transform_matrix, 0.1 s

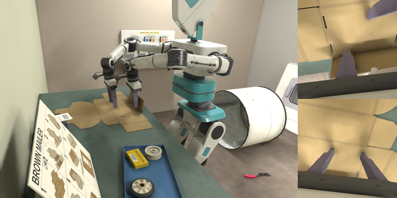R 522 -152 16, -12 0 -99, -1 -100 0, 83. L 423 -24 37, -15 -8 -99, -1 -100 8, 0. Base. Camera 883 1075 554, -41 -83 -37, -90 43 4
right matrix: 0.993 -0.014 -0.120 0.522 -0.014 -1.000 0.002 -0.152 -0.120 0.000 -0.993 0.016; gripper: 0.083
left matrix: 0.989 -0.012 -0.146 0.423 -0.024 -0.996 -0.081 -0.024 -0.144 0.084 -0.986 0.037; gripper: 0.000
base: 0.000 0.000 0.000

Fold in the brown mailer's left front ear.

right matrix: 0.990 -0.008 -0.138 0.519 -0.009 -1.000 -0.002 -0.154 -0.138 0.003 -0.990 0.001; gripper: 0.084
left matrix: 0.993 -0.011 -0.117 0.443 -0.028 -0.990 -0.141 -0.002 -0.114 0.143 -0.983 0.036
